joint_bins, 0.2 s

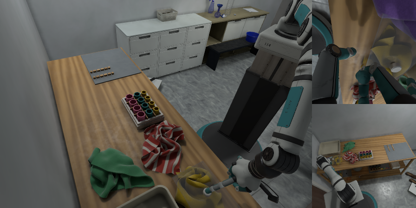R joints -19 79 55 -19 50 91, 705 162 81, 4 -25 -97, 51 -83 24, 102, tips 0 -41 147, -15 5 125, 68 93 131, 12 -17 92, -113 -37 129. Torso joints 867. Base. Camera 1150 156 769, -54 -50 -68, -71 70 5

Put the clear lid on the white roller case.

131 144 104 131 136 120 165 128 128 128 128 128 128 128 128 128 128 128 128 128 128 128 128 128 128 128
